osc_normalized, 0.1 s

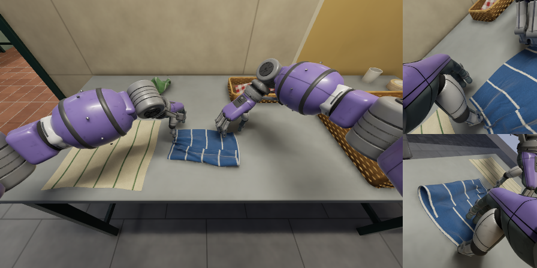R 565 -112 39, -1 1 -100, -34 94 1, 52, tips 14 13 125, 22 80 127, 4 79 126, -13 81 122. L 578 86 46, 1 0 -100, -96 27 -1, 61, tips 15 -9 124, 21 -85 125, 4 -85 125, -13 -85 122. Base. Head 0 49. Camera 179 0 460, 66 0 -75, 0 -100 0

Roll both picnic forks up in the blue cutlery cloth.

[0.003, 0.003, -0.002, -0.001, 0.000, -0.012, -0.30, 0.006, 0.002, 0.001, 0.000, 0.000, 0.000, -0.005, 0.006, -0.002, 0.000, 0.000, 0.000, 0.003, -0.004, -0.005, -0.005, 0.000, -0.110, -0.29, 0.000, 0.000, 0.000, 0.000, 0.000, 0.000, 0.000, 0.000, 0.000, 0.000, 0.000, 0.000, 0.000, 0.000, 0.000, 0.000, 0.000]
